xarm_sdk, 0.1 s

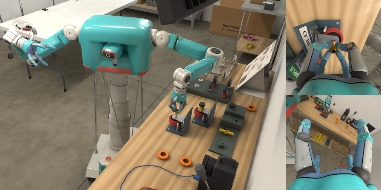R 342 -319 349, 21 92 -33, 91 -31 -29, 126, tips 0 -73 123, 72 0 123, 0 72 123, -72 0 123. L 369 407 119, -1 -2 -100, 44 -90 1, 19, tips 0 15 123, 15 0 122, 0 -17 122, -17 0 123. Base. Camera 1575 377 1012, -82 -11 -56, -15 99 3
right.set_servo_cartesian([341.9, -319.4, 348.9, -139.0, -64.2, 33.3])
right.set_gripper_position(850)
right.move_thumb(0.0, -72.6, 123.2)
right.move_index(72.4, 0.0, 123.3)
right.move_middle(0.0, 72.4, 123.3)
right.move_ring(-72.4, 0.0, 123.3)
left.set_servo_cartesian([368.7, 406.9, 119.1, 179.1, 1.1, 25.9])
left.set_gripper_position(125)
left.move_thumb(0.0, 15.3, 123.0)
left.move_index(14.8, 0.0, 122.1)
left.move_middle(0.0, -16.6, 122.4)
left.move_ring(-17.5, 0.0, 122.9)
base.move(0.0, 0.0, 0.0)

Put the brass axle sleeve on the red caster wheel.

right.set_servo_cartesian([342.0, -319.4, 348.9, -139.1, -64.2, 33.4])
left.set_servo_cartesian([369.5, 407.0, 116.7, 178.7, 1.0, 25.9])
left.set_gripper_position(23)
left.move_thumb(-1.0, 2.4, 116.6)
left.move_index(-0.2, -2.0, 114.1)
left.move_middle(-4.0, 4.9, 109.9)
left.move_ring(5.5, -2.0, 109.9)
base.move(-0.1, 0.0, 0.0)
